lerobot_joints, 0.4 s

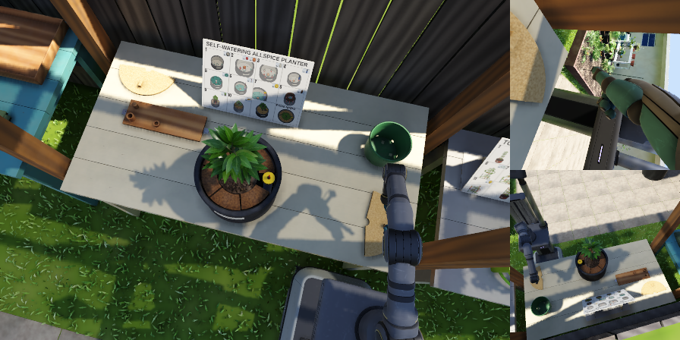R joints -20 57 -19 78 5 104 108, 375 36 155, -60 38 -71, -57 -82 3, 0, tips 54 80 67, 19 46 69, 4 47 72. Torso joints 576. Base. Camera 129 411 1395, 27 7 -96, 25 -97 0
{"j1.pos": -19.6, "j2.pos": 56.8, "j3.pos": -19.2, "j4.pos": 78.0, "j5.pos": 5.4, "j6.pos": 104.0, "j7.pos": 108.2, "grip.pos": 0, "thumb_x.pos": 54.4, "thumb_y.pos": 80.1, "thumb_z.pos": 66.8, "index_x.pos": 18.8, "index_y.pos": 46.3, "index_z.pos": 68.5, "middle_x.pos": 4.2, "middle_y.pos": 47.0, "middle_z.pos": 72.2, "t1.pos": 576.3, "forward.pos": 0.0, "left.pos": 0.0, "turn_left.pos": 0.0}

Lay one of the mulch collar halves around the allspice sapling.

{"j1.pos": -9.3, "j2.pos": 59.6, "j3.pos": -23.8, "j4.pos": 75.3, "j5.pos": 20.6, "j6.pos": 101.3, "j7.pos": 123.0, "grip.pos": 0, "thumb_x.pos": 53.9, "thumb_y.pos": 80.8, "thumb_z.pos": 66.9, "index_x.pos": 18.8, "index_y.pos": 46.8, "index_z.pos": 68.5, "middle_x.pos": 4.2, "middle_y.pos": 47.0, "middle_z.pos": 72.4, "t1.pos": 576.3, "forward.pos": 0.0, "left.pos": -0.2, "turn_left.pos": 0.0}
